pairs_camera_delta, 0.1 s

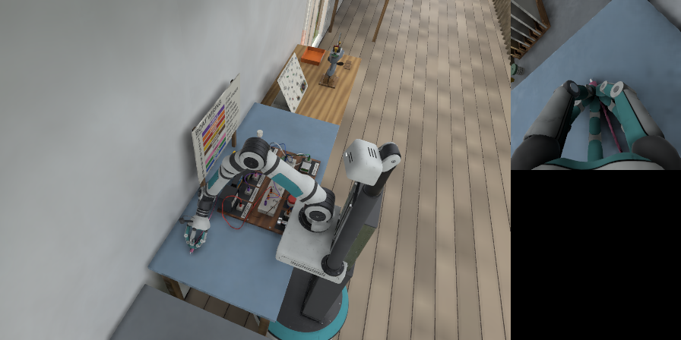R -292 356 1497, -27 96 8, 21 -2 98, 9, tips 0 -11 145, 10 -4 145, 9 9 146, -9 9 146, -10 -4 145. Base. Camera 2196, 4 -65 -76

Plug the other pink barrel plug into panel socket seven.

position x=+0 y=-3 z=-3 grip=-9 thumb thumb_x=+0 thumb_y=+3 thumb_z=-2 index index_x=-4 index_y=+1 index_z=-3 middle middle_x=-6 middle_y=-5 middle_z=-4 ring ring_x=+5 ring_y=-4 ring_z=-4 little little_x=+4 little_y=+1 little_z=-3 | base forward=+0 left=+0 turn_left=+0.0
